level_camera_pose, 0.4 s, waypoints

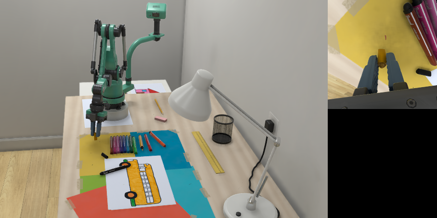R -243 825 1457, -6 98 -19, 95 0 -32, 12. Camera 870, 2 44 90, 100 -4 0
R439706614494598481595500468012

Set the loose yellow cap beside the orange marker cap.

R466703608507599509582500443010
